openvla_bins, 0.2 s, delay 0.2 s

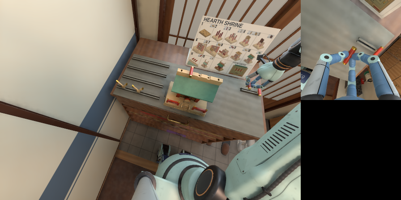R 575 -91 620, 1 41 91, 95 27 -13, 7, tips 0 -15 146, 6 8 143, -6 8 143. Base. Camera 641, 0 -42 -91

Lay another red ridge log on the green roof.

95 122 109 128 130 128 0 128 128 128 128 128 128 128 128 128 128 128 128
